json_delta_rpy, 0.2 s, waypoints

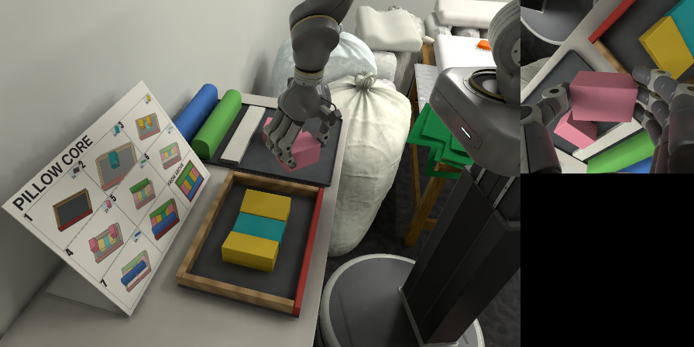R 447 -51 1049, 0 -1 -100, 90 43 -1, 85, tips 0 -60 176, 30 42 178, 0 49 178, -30 48 178. Base. Camera 597 624 1572, -6 -74 -66, -100 7 2

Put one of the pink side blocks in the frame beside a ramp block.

{"arm": {"position": {"x": 30.7, "y": 53.2, "z": -0.1}, "rotation": {"roll": 0.5, "pitch": 0.0, "yaw": -10.5}, "grip": 0.44, "thumb": {"thumb_x": 0.0, "thumb_y": 12.5, "thumb_z": -1.0}, "index": {"index_x": 0.0, "index_y": -2.0, "index_z": -1.0}, "middle": {"middle_x": 0.0, "middle_y": -9.7, "middle_z": -1.0}, "ring": {"ring_x": 0.0, "ring_y": -8.7, "ring_z": -1.0}}, "base": {"forward": 0.2, "left": 0.0, "turn_left": 0.0}}
